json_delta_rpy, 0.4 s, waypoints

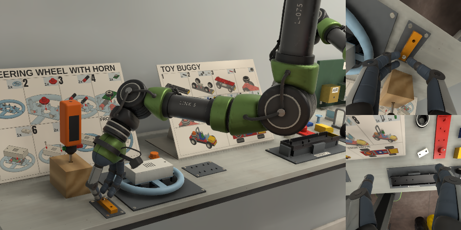R 618 -139 193, 14 5 -99, 30 -95 0, 126, tips 0 -75 146, 12 74 147, -12 74 147. L 297 533 27, 15 8 -98, -63 78 -3, 14, tips 0 16 145, 12 -15 146, -12 -14 147. Base. Camera -691 721 524, 90 -32 -28, -31 -95 7

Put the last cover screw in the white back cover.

{"right": {"position": {"x": 0.0, "y": -0.1, "z": 0.1}, "rotation": {"roll": 0.1, "pitch": 0.0, "yaw": 0.0}}, "left": {"position": {"x": 0.0, "y": -0.8, "z": -2.9}, "rotation": {"roll": 1.1, "pitch": -1.0, "yaw": -4.0}, "thumb": {"thumb_x": 0.0, "thumb_y": 0.2, "thumb_z": 0.1}, "index": {"index_x": 0.0, "index_y": 0.4, "index_z": 0.0}, "middle": {"middle_x": 0.0, "middle_y": -0.1, "middle_z": 0.0}}}
